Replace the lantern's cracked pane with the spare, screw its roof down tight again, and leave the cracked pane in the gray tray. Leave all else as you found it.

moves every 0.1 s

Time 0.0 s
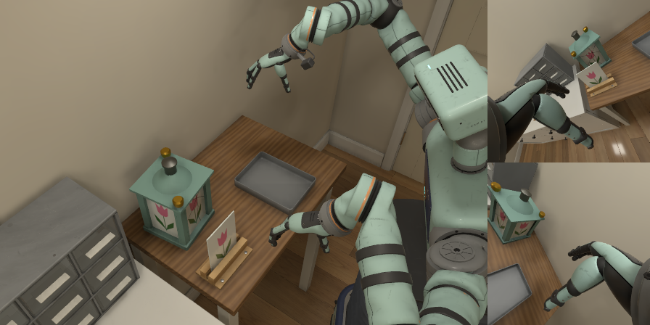C547 R521666479500600500403500523081t513490603i520589604m505590605e600636522 L532678368500600500597500477081t513510603i520411604m505410605e565656291

R501499500 L501499500
hold
L501498500i501500500
R502498500 Lm501500500
Li502500500m502500500
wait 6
Ri501500500
Rm501500500
Ri502500500m502500500
hold
hold
hold
hold
hold
B502503500
B508512500
B516523500
B524533500
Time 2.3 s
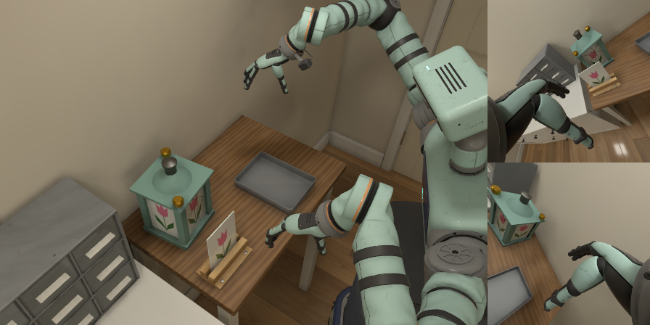C547 R518666476500600499403500523081t513490603i520589604m505590605e594636518 L529677365500600499597500477081t513510603i520411604m505410605e560657287

B530541500
B533546500
B534548501
B533547501
B530543500
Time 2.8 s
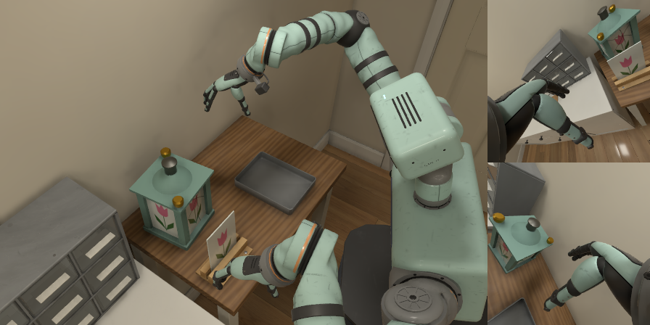C547 R493666454500600500403500523081t513490603i520589604m505590605e572636498 L504678343500600500597500477081t513510603i520411604m505410605e537656267

B525536500
B519527500
B511516500
hold
hold
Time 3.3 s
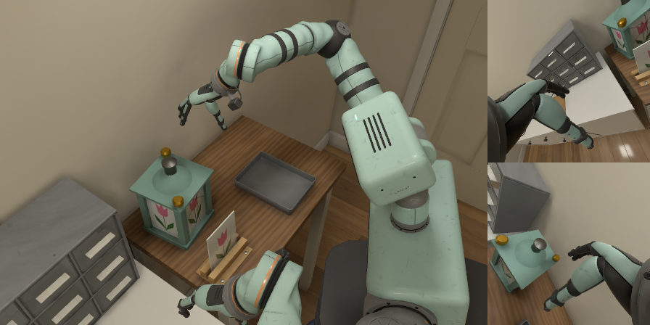C547 R481666444501600500403500523081t513490603i520589604m505590605e561636488 L493678332501600500597500477081t513510603i520411604m505410605e526656257

hold
hold
hold
hold
hold
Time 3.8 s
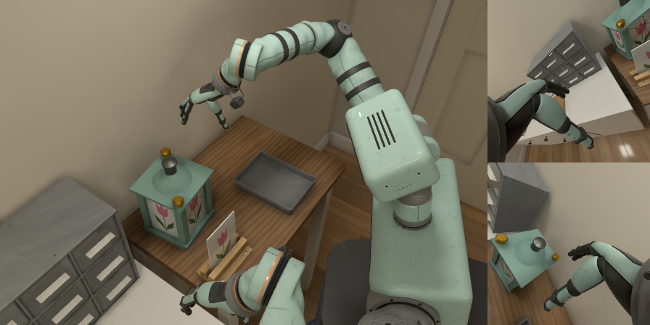C547 R481666444500600500403500523081t513490603i520589604m505590605e560636488 L493678333501600500597499477081t513510603i520411604m505410605e526656257

hold
R500500502500503500500t500501500i500496501m500498500 L501498506500503500500t500499500i500504501m500502500
R496502501500508500500t500507501i500490501m500493500 L497500512500508500500t500493501i500510501m500507500
R493505501500512500500t500512501i500486501m500488500 L494502518500512500500t500488501i500514501m500512500
R491507502500515500500t500515501i500488500m500488500 L492502523500515500500t500485501i500512500m500512500
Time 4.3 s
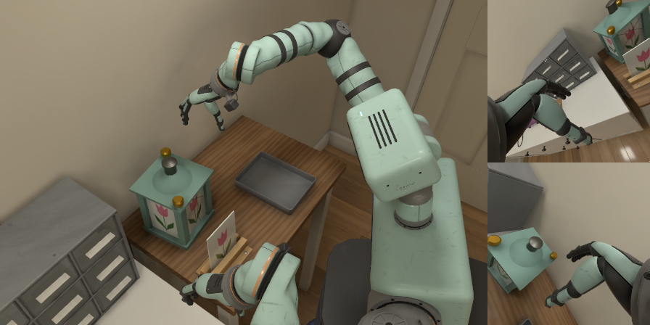C547 R480668445500600500406500533073t513496604i520579606m505583605e558635486 L492678338501600500594499467073t513504604i520421606m505417605e521659260

R490507503500518500500t500513500i500489500m500488500 L492502526500518500500t500487500i500511500m500512500
R490507503500518501500t500512500i500489500m500488500 L493502527500518501500t500488500i500511500m500512500
R490506502500518501500t500506500i500496500m500488500 L493501527501518501500t500494500i500505500m500512500
R490507502501518500500t500506500i500496500m500495500 L492501527501518500500t500494500i500504500m500505500
R490507502501518500500t500504500i500497500m500495500 L492502527500518500500t500496500i500503500m500505500e476522526
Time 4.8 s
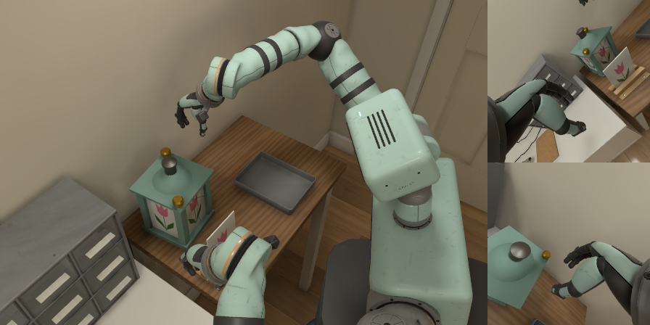C547 R473672446501600500423501564043t513511605i520567606m505566605e551632478 L487680353501600500577499437043t513489605i520433606m505434605e507668271

R490507503500519501500t500504500 L492502528500519501500t500496500e477524528
R490507503500519501500t500501500i500499500 L492502528501519501500t500499500m500502500
R490507503501518500500t500506499i500496499m500496499 L492502527501518500500t500494499i500504499m500504499
R490507502500518500500t500501500i500498500m500499500 L492501527501518500500t500499500i500501500m500501500
R490507502500518500500i500499500m500501500 L492501527501518501500m500499500
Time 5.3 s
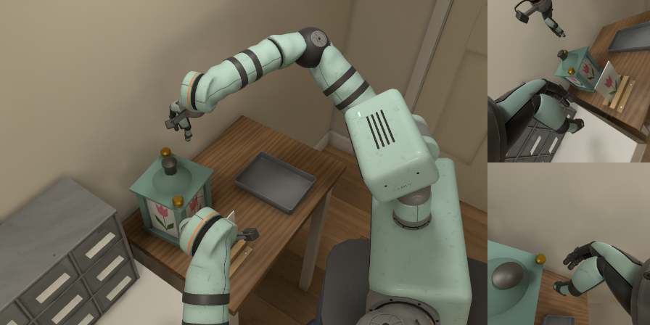C547 R467677448500600499450501587033t513516604i520562605m505562605e543631468 L481682368501600500550499413033t513484604i520438605m505438605e497678287

R490507503501518500500i500501500 L492502527500518501500m500498500
R490508502501518501500m500501500 L492502527500518501500i500499500m500499500e490516534
R491508502500518501500 L493502527501518501500
R491507503500518500500 L493502527501518500500
R490507503500518500500 L492502527500518500500
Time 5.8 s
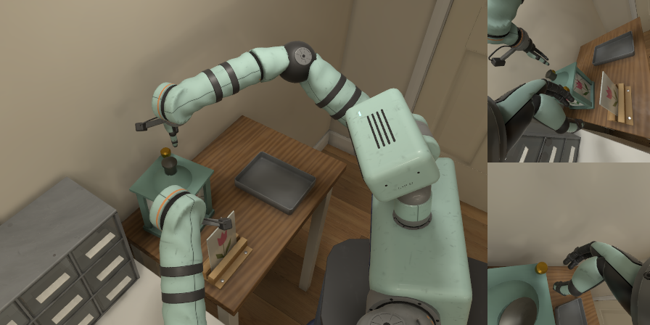C547 R461682449501600500484501599036t513515605i520563605m505564605e534633455 L476684383501600500516500401036t513485605i520436605m505436605e491684304

R490507502500518501500 L492501528500518501500
R490507502501517501500 L492501527501517501500
R492506502501515500500 L493501527501518501500
R495504501500511500500 L492502527500518501500
R497502501500507501500 L492501527500517501500
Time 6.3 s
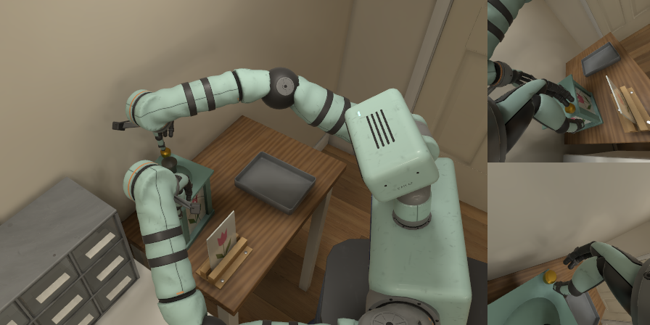C547 R455686450501600499514501599036t513515605i520563605m505564605e526642443 L471686399501600499481499402036t513485605i520436605m505436605e490683324

R500500501501504501500 L493500526501517501500
L494501523501516501500
L496500517500511501500
L498499511500507501500
hold
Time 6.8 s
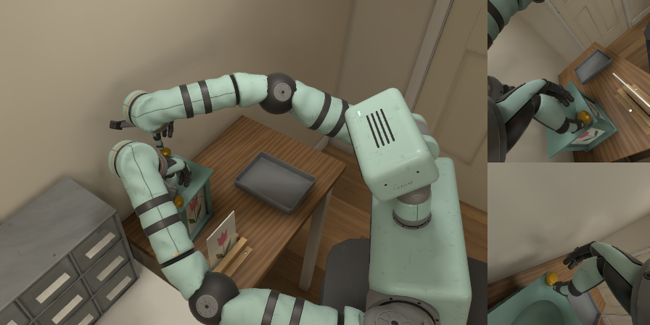C547 R454687451500600500517500598036t513515605i520563605m505564605e525643442 L467687410501600500457500410036t513485605i520436605m505436605e493677340

L500499500
hold
hold
R502499500 L502498499
hold
R503498500 L502498499500501500500
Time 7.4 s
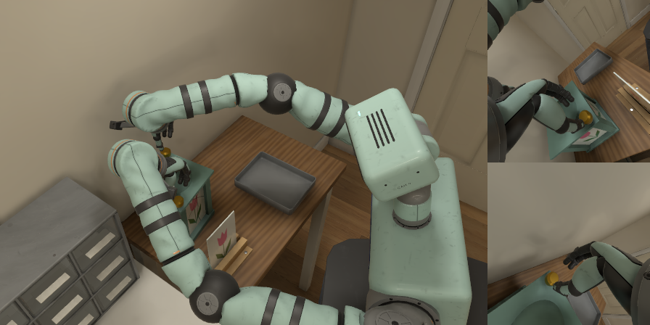C547 R454687451500600500517500598036t513515605i520563605m505564605e525643442 L467687410500600500456500410036t513485605i520436605m505436605e493677340

R504497499
hold
hold
R502499500
hold
R502502500 L501502499
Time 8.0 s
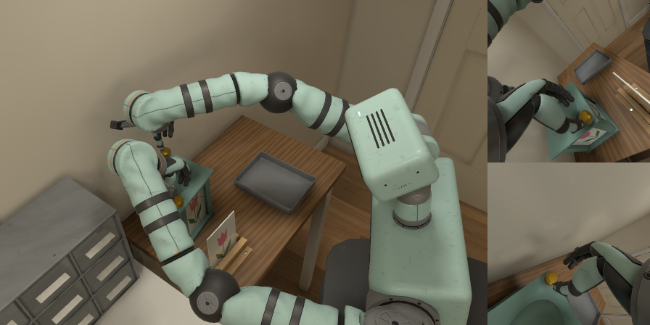C547 R454687451500600500517500598036t513515605i520563605m505564605e525642442 L467687410500600500456500410036t513485605i520436605m505436605e493677340

R501508499 L501508498
R500513498 L501513498500499500500
R500515498 L500515498e501516500
R501514499499500500500 L500514498
R502512500 L502511499
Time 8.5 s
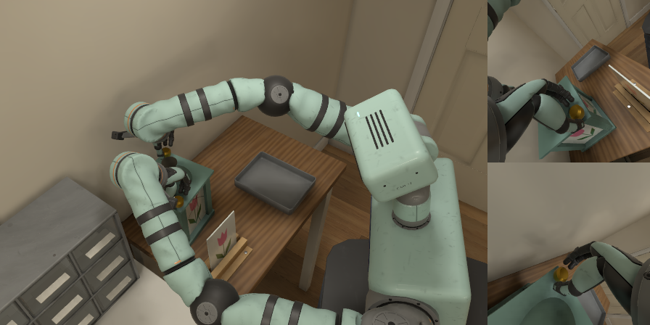C547 R454695450500600500517500598036t513515605i520563605m505564605e524645443 L466695410500600500456500410036t513485605i520436605m505436605e493684339

R503507500 L502507499
R503502500
hold
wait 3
L502498499
hold
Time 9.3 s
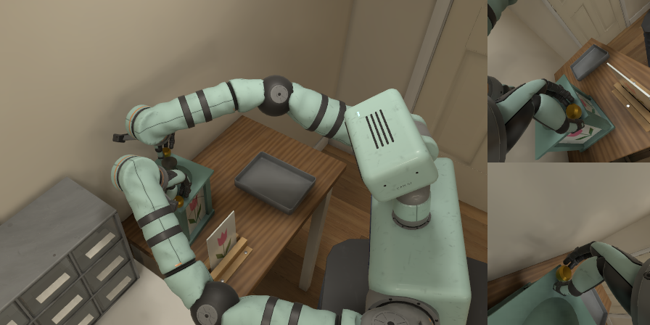C547 R454696450500600499517501598036t513515605i520563605m505564605e524646444 L467696410500600500456500410036t513485605i520436605m505436605e493685339

L502498499
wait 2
Rt500503500i500498500m500497500 Lt500497500i500503500m500502500
Rt500509500i500492500m500492500 Lt500491500i500509500m500508500
Rt500507500i500493500m500493500 Lt500488500i500512500m500512500
Rt500507499i500497500m500497499 Lt500494499i500503499m500503499
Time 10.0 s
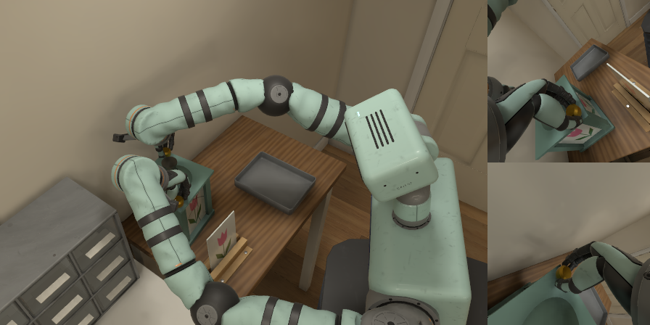C547 R454696450500600499517501598024t513521605i520557605m505557605e524646444 L467696409500600500456500410022t513478605i520444606m505444606e493685339

Rt501515496i499494499m500494498 Lt501487496i499505498m500505498
Rt502523492i499490497m500491496 Lt502479492i499508497m500508496
R502498500500497500500t502522492i499489497m500490497 L502498500501496500500t502477492i499510497m499510496
R502499501500477500500t502522492i499488496m499489496 L502498500500477501500i499511497m499511496
R502498501500460500500 L502497500500460500500i498511497m499512496
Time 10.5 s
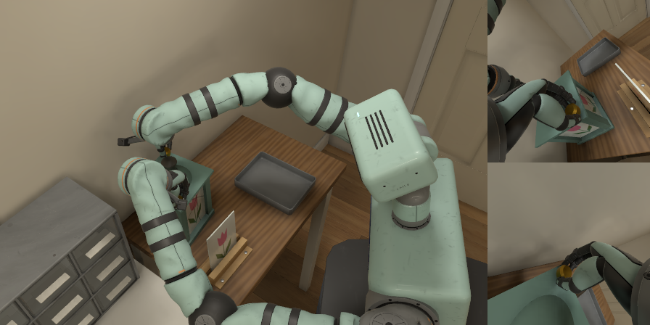C547 R454696450501600500494500600019t513524604i520556605m505555604e526643448 L467696409500600500479499402019t513475604i520445605m505443605e493687335

R503498500500470501500 L502497500501471500500
R502498499i498489497 L501498500501490500500
R501498499 Lt502482494i499508498m500511496
Lt501484495i499507498m500509497
R502498499500496500500t501520493m501491497 L501498499500496500500t501486496i499506498m501508497
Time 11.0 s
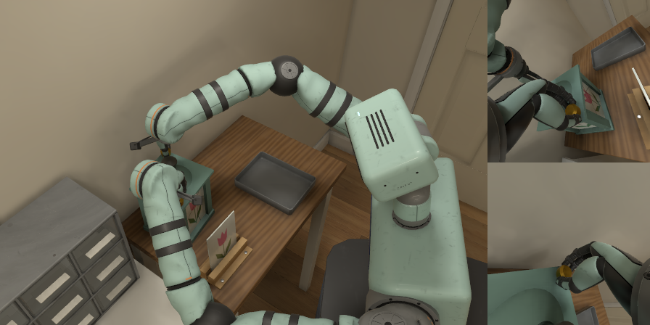C547 R454696450500600500476500597019t513524604i520556605m504555604e529641456 L467696410500600501497501400019t513476604i520445605m504443605e492690331

R502499500500477500500t501518494i499491497m501492497 L501498499499477500500t501488497i499505499m501507498e500503494
R501499500500457500500t500516495i499491498m501493498 L501498499499457500500t501489497i499504499m500506498
R502499500499449500500t500515496i499492498m500494498 L502498499500449500500
R502499500499447500500t500514496i498493498 L501498499501447500500i499506499m500508497e498486498
R501499500500446500500t500513496 L501498499500447500500t501488496i499506498
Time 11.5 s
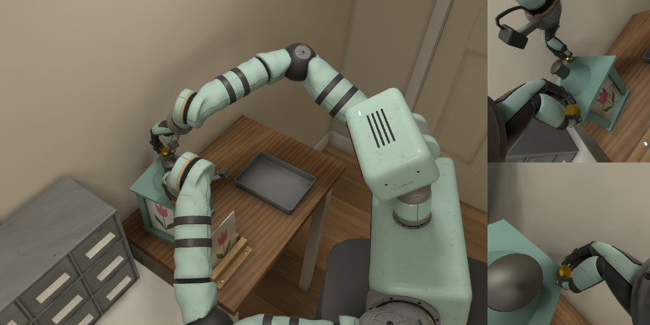C547 R454696450501600500411501546020t513524604i520556605m505556605e539645475 L467696410500600500573500432019t513475604i521444605m505442605e491686327

R501499500500446500500m500494498 L501498499500447500500m500509497
R501499500499447500500t500513496i499493498 L501498499500447500500
R501499500499447500500 L501498498500446500500t501489497
R501499500499446501500t500512497 L502499498499447500500m500508497
R501499499499450501500 L502498498499451500500e519449535
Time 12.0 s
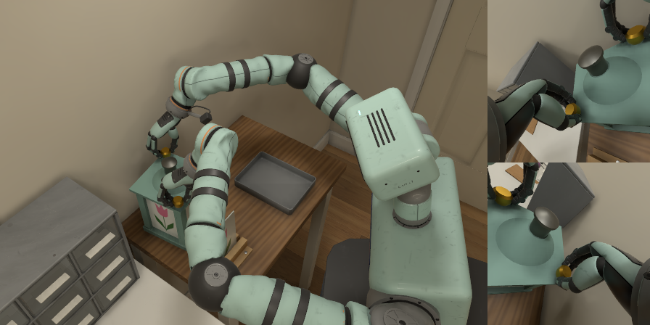C547 R454696450500600500414500449020t514524604i520556605m505556605e543659486 L467696410500600500597500525019t514475604i521444605m505443605e494665339

R501499499499469501500e486514492 L501497497500469501500
R501499499499489500500
L502497497500498500500
hold
Rt498511497m500495498
Rt498509498i499495499m500496499 L502498498t499491497i499504499m500505498
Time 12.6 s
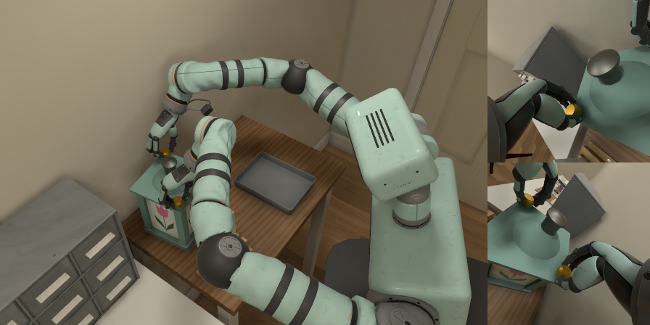C547 R454696450500600499425499434020t514524604i520557605m505556605e541662485 L467696410499600500590501543020t514476604i521445605m506443605e498655345

R501499499501501500500t499503500i500498500m500499500 L502498498500501500500t500497500i500501500m500502500e500500500
R501499498501505500500t500499500i500501500m500501500 L502499498500505499500t500501500i500499500m500499500e499499496
R501499498500521500500t500499500i500501500m500501500 L501499498500522499500t500501500i500499500m500499500
R501499499500539499500t500498500i500502500m500502500 L501499498500540499500t500502500i500498500m500498500e484525469
R501498498500549499500t501498500i500502500m500502500 L502499498500549500500t500503500i500498500m500498500e483541465
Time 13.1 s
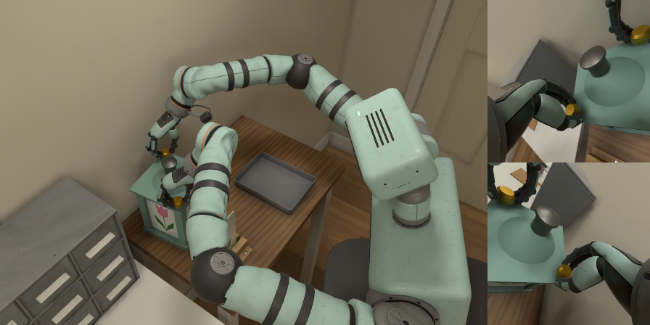C547 R454697451501600500408501462024t513522605i520559605m505558605e543658486 L467696410500600500599500512024t515478605i521443605m506441605e494659337

R501497497500552500500t500494500i500505500m500505500 L502499498500553500500t499506500i500495500m500495500
R501499498501554500500i500504500 L500500498500554500500i499496500
R501498499501555500500i500502500 L500499498500555500500
R501498499501554500500t499498500 L500499498500555500500t499502500m499500500
R501497499501554500500 L500499499501555500500i500499500m500501500e501530497
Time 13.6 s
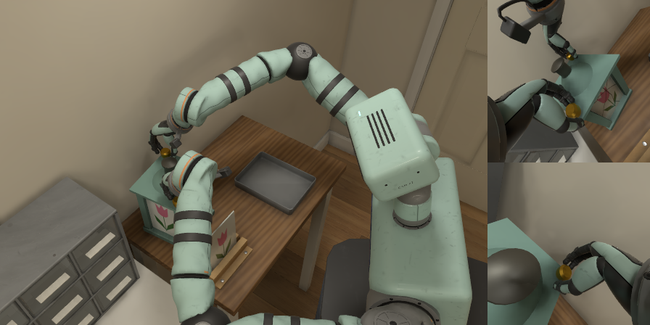C547 R454697450501600498419502559034t513516605i520563605m505562605e539644474 L467696409500600499562499421034t514484605i520438605m505436605e490680323

R501497499502555500500 L500499499501555500500
R501498499502555499500 L501499500501554499500t499500500
R501498499501554499500 L501498500500554499500
R502497498501550499500 L501498500500550500500
R502497498501531500500 L502498501501531501500
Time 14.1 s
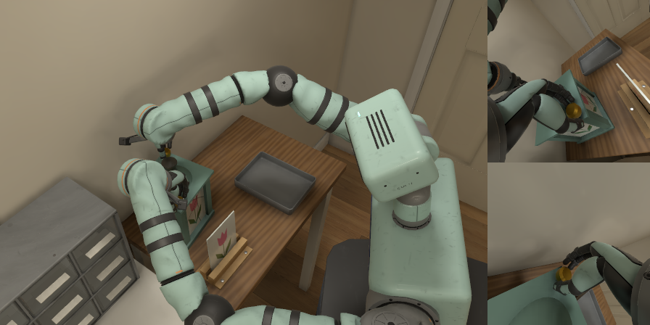C547 R454696451500600499509501600034t513516605i520563605m505563605e525644446 L466696409500600500465500406034t513484605i520438605m506437605e492682333

R502498498501510500500 L503498500501511501500
L503498499
hold
L501499500
hold
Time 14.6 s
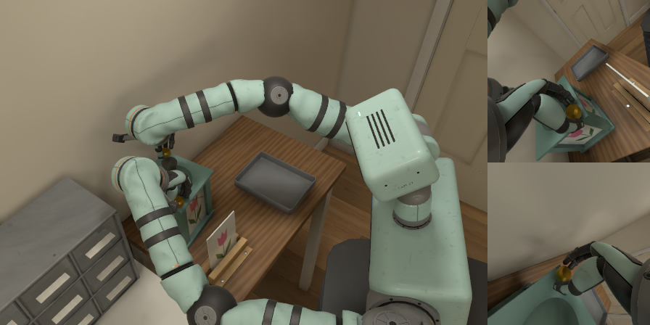C547 R454696450500600500518500598034t513516605i520563605m505563605e523646443 L467696409500600501456500410034t513484605i520438605m506437605e492682335

Rt500507500i500494500m500494500 Lt500494500i500505500m500506500
Ri500489500m500489500 Lt500489500i500511500m500511500
Ri500492500m500492500 Lt500496500i499501500m500501500
Rt500501500i500494500m500495500 Lt501493498i499502499m500502499
Rt500505499i499499499m500499499 Lt501488497i499502499m499504498
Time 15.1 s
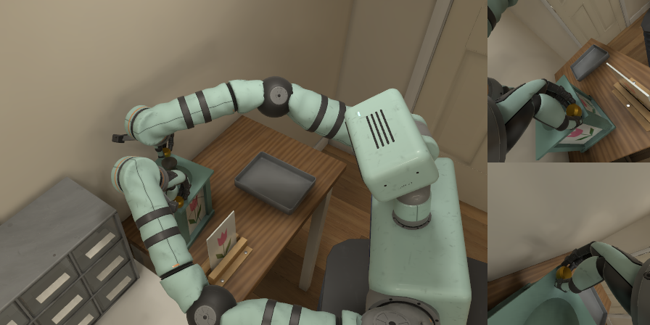C547 R454696450500600500518500598023t513520605i521555606m505555606e523646443 L467696409500600501456500410024t513479605i520442605m506442605e492682335

Rt501510497i499497499m500496498 Lt501487496i499505499
Rt501515496i499495498m500494497 Lt501487496i500505499m500506498
Rt501513497 Li500505499
R503498500500488500500t500509498i499495499m500495498 L502498500500487500500
R503498501500467500500 L502498500499465500500e497512480
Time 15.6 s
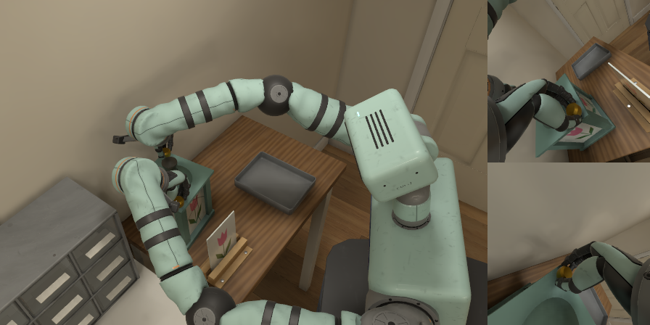C547 R454697450501600500510500599021t513522605i520555605m505555605e525645445 L466696409500600500464500407020t513477604i520444605m506444605e492683333

R503498500499452500500t500510497 L502498500500452500500t501488497i499505499
R502498500499446501500t499512497i499495498m500495498 L502498500501448500500
R502499500499446501500t499513497i499493498m500494498e522505549 L502498500500447500500
R502499500499446500500 L501498500500447500500
R502498500499446500500t499513496 L501498500501447500500e500479506
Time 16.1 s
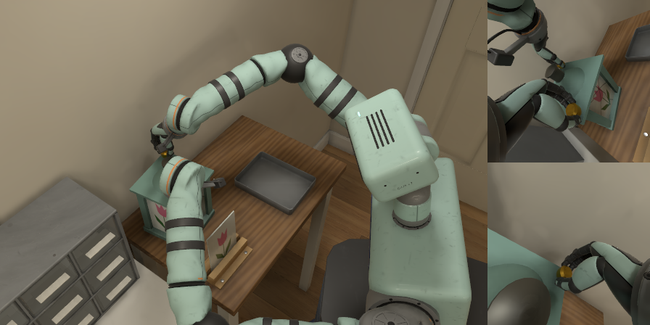C547 R454696450501600500423501564020t514523605i520555605m505555605e537643472 L467696409500600499557500418020t512477604i520444605m506444605e490680322

R502498501499446501500 L501498500501446500500
R502499501499446501500 L501498500500446500500
R501499501499447500500 L501499499500447500500
R501498500499447500500 L501499499500447500500
R501498500499447501500 L501499499500446499500
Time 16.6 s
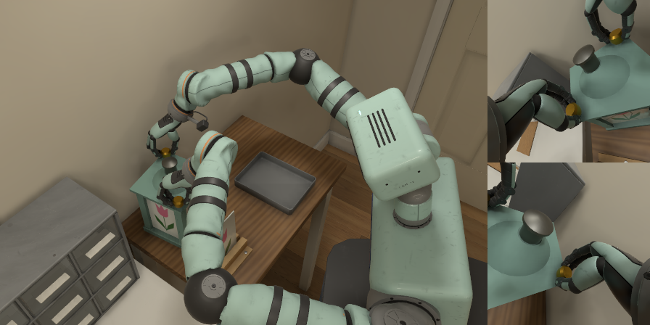C547 R454696450501600500406501467020t514523604i520555605m505556605e544657486 L467696409500600500600500506020t512477604i520444605m506444605e494661336

R500499500499458501500 L501498499500458500500
R500499500499480501500 L501497499500480501500t503488497
R500498499499495500500
Rt498512497m500493497
hold
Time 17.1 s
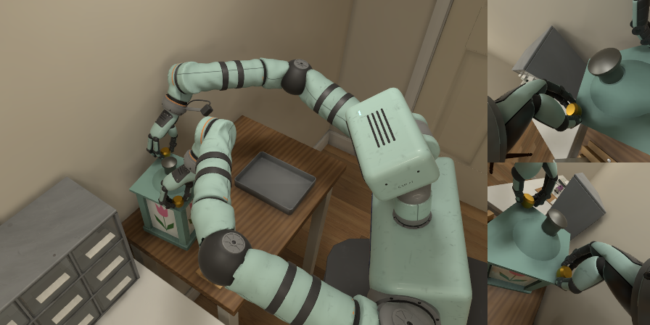C547 R454696450500600499425499434020t514523604i520555605m505555605e540663485 L467696410499600501590500543020t513477604i520444605m506444605e499653345

Rt497508498i499495499m500495498
Rt499504499i500498499m500498499 L501498498500501500500t501494498i499503499m500503499
R502498499501501500500t501500500i500501500m500500501 L501499499500502500500t500501500i500501500m500501500
R502498499501513500500t501499500m500501500 L500499499500512499500i500499500m500499500
R501498499500531500500t500499500i500501500m500501500e509483503 L501499499500531499500t500501500i500498500m500498500e484528477
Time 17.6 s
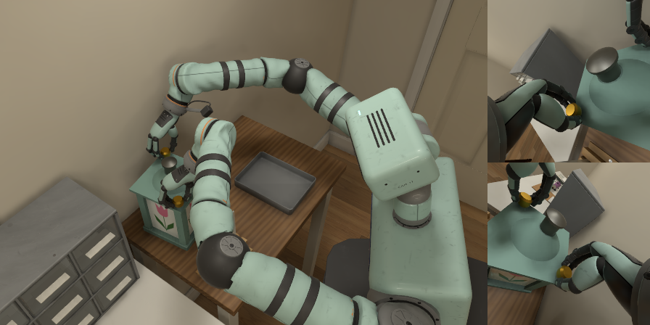C547 R454696450500600500419500441023t514521604i521557606m505557606e542661486 L466696410500600500594500535023t513479604i520444605m506443605e497655343

R501498499500544500500t500498500i500502500m500502499 L501499499500545500500t500501500i500497500m500497500
R502498498500551499500t500497500i500503500m500502500 L501498498500551500500t500503500i500497500m500497500
R501497498500554500500t500495500i499506500m500505500 L501498498501554500500t500504500i500496500m500496500
R501498498501554500500t499496500 L501499498501554500500t500504500m500497500
R501498499501554500500i500503500 L500499498501554501500
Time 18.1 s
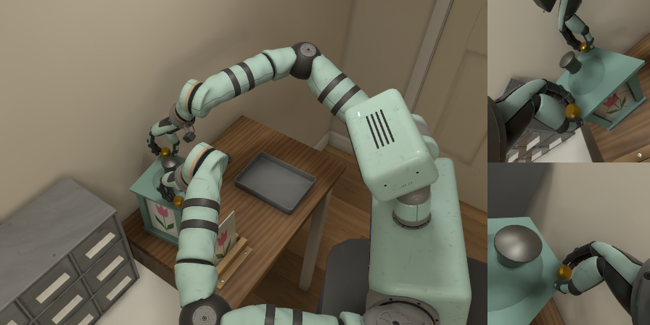C547 R454696450501600499405501531032t514517604i520562606m505562605e542647480 L467696410500600499583499444031t513482604i520439605m506438605e490675326

R501498499501555500500 L500499498501555500500i500499500
R501498499501555500500 L500499499500555500500i500499500
R501498499501554499500e472492444 L501499500501554500500e503516514
R501498499501554499500 L501498500501554500500
R501498499501555499500 L501499499500554500500
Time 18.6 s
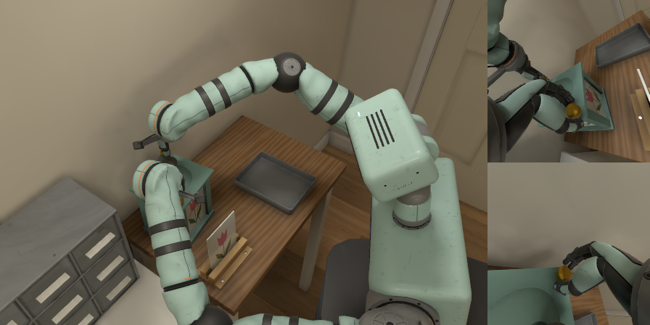C547 R454696451500600499480501598034t513516604i520563606m505563605e529640454 L466696409500600500493500400033t513483604i520438605m506438605e491685328

R502498497501542499500 L502499500500542500500
R502498496501519500500 L502498501501520500500
L502497500500504501500
hold
hold
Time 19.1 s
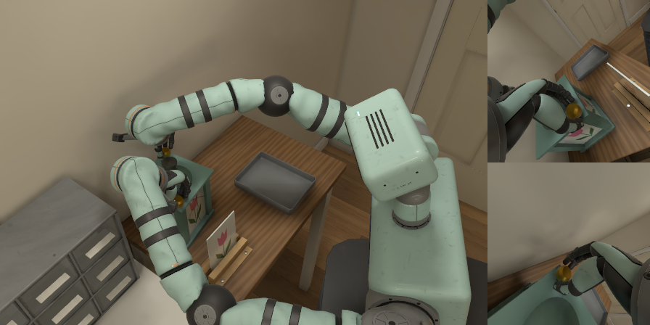C547 R454696450499600500518500598034t513516604i520563606m505563605e524645442 L466696409500600500456500410033t513483604i520438605m506438605e492682335

L501499500500500500500
hold
hold
hold
hold
R502499499t500506500i500493500m500494500 Lt500495500i500505500m500505500
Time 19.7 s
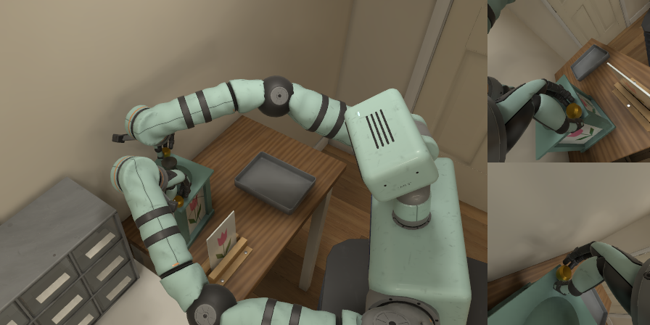C547 R454696450500600500518500598034t513516604i520563606m505563605e524645442 L466696410500600500456500410033t513483604i520438605m506438605e492682336

Rt500511500i500489500m500489500 Lt500490500i500510500m500511500
Rt500505499i499497499m500498499 Lt500497500i500501500m500501500
Rt500501500i499498500m500499500 Lt500493499i499503499m500502499
Rt500503499i499496499m500497499 Lt501489497i499503499m499503498
R502498500t500508499i499492499m500494499 Lt501487497i499505499m499505498
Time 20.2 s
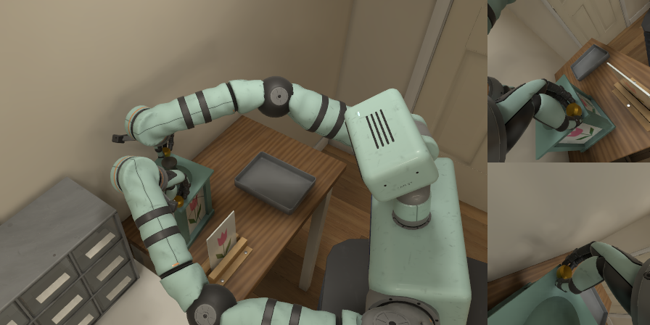C547 R454696450500600500518500598023t513522604i520557606m505558605e524646442 L466696410500600500456500410022t513478604i520443605m506443604e492682336

R502498500t501510498m500493498 Lt501488497i499506499m500505499
Rt501510497i499493498 Lt501488497m500505499
R502499500500488500500t501511497 L502498499500488500500
R502499500500466500500i499493498m500494498 L502498499500466500500
R502498500500451500500 L501499499500451500500e496510473
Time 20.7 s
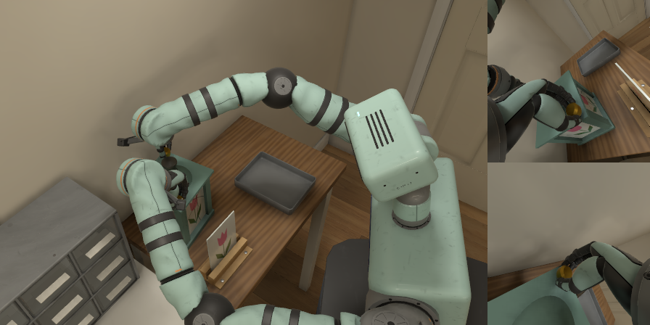C547 R454697450500600500494500600020t513523604i520555605m505555605e527641449 L466696409500600500479500402021t512477604i520443605m505444605e491683330

R502498499499447500500t501513497i499493498m500494498 L501499500500447500500
R502498499499447500500i499492498 L501499500500446500500
R501499500499446500500 L501499500500447500500e498485494
R501499500499446500500 L501499500501447500500
R501498499499447501500 L501499500501447500500
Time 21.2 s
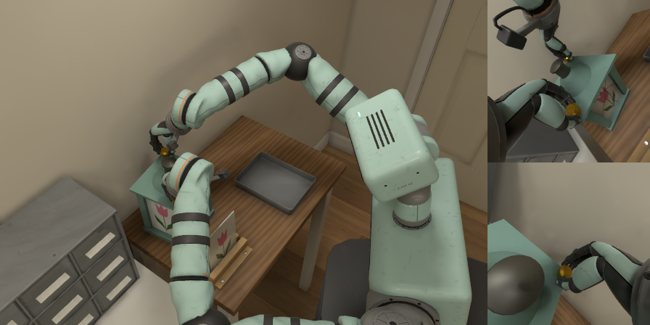C547 R454696450501600500411501546020t513524604i520556606m505556605e540645476 L467696410500600500573500431020t512477604i520444605m505444605e490677324

R501499499499447501500e514524528 L501499499500447500500e503483512
R501499500499446500500 L501499499500446500500e509465533
R501498499499446500500 L501499500499446500500
R501498499499447500500 L501498499499446500500
R501499499499459501500 L501497499500459500500
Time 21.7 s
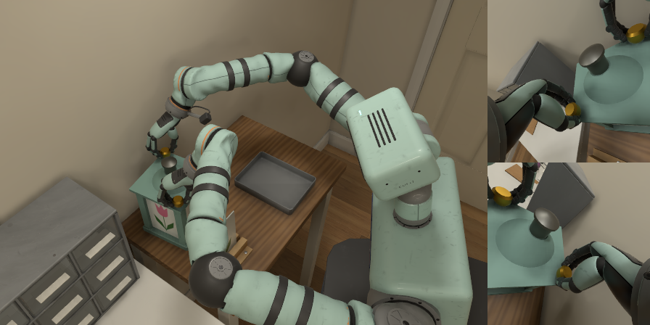C547 R454696450501600500414501448020t513523605i520555606m505556605e542658485 L466697410500600500596500527020t511477604i520444605m505444605e496657341

R501499498499480501500 L501497499500481500500
L501497498500495500500
Lt504488497
hold
hold
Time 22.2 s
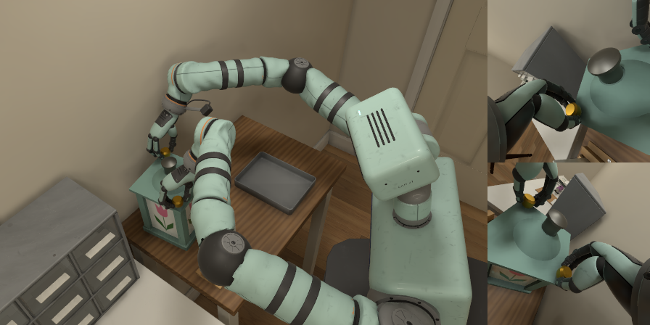C547 R454696450500600499425499434020t513523605i520555605m505555605e541661485 L466696410499600500590500543021t511477604i519444605m505444605e498653345

R501498499500501500500t500507498i500497499m500497499 L501497499500501500500t502494499i500503499m500503499
R501498499500505500500t500499500i500499500m500499500 L501497499500505500500t499500500i500501500m500501500
R501498499501522500500i500501500m500501500 L502498499500521499500t500501500i500499500m500499500
R502498499501540499500t500499500i500502500m500502500 L502498499500539500500t500502500i500498500m500498500e482533471
R502498498500549500500t500499500i499503500m500503500 L501498498500549500500t500502500i500497500m500498500
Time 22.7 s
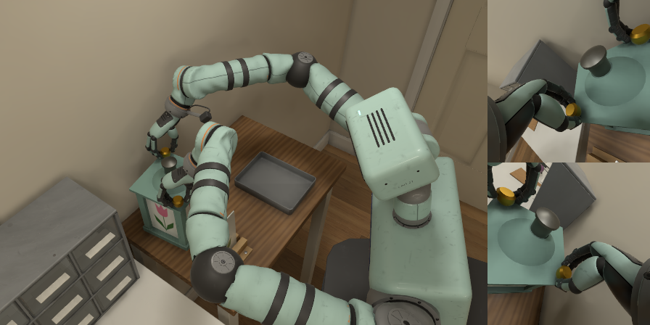C547 R454696450501600500407501462024t513521605i520557606m505557606e543656486 L467696410500600500599500512024t511478604i520442605m505442605e494660337

R501498498500552500500t500497500i499503500m500503500 L501499498500553500500t500503500i500497500m500498500
R501498499500554500500t500495500i500506500m500506500 L501499498500554500500t500504500i500497500m500496500
R501498499501554500500m500504500 L500499498501554500500t500504500
R501497499502554500500i500503500e477477458 L500499499501554500500t501503500
R500497499502555500500 L500499499500554500500i500499500
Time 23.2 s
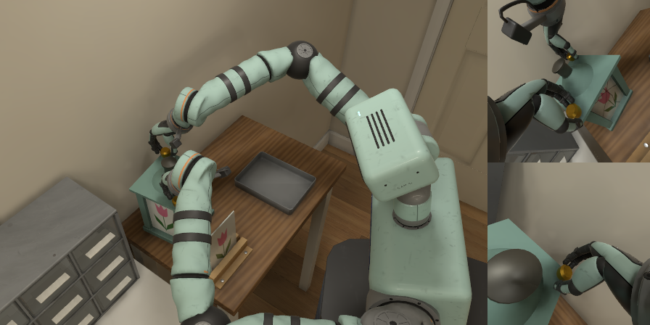C547 R454697450500600499419501559034t513516605i520563606m505563606e539642473 L466696410499600499561500421032t511483604i520438605m505438605e490680323

R501497499501555500500 L501499499500554499500
R502498499501554499500 L501500499501554499500e503513519
R501498500501554499500 L501499500501554500500
R501498499501551499500 L501499500500551501500
R502498497501531499500 L502499500500531501500
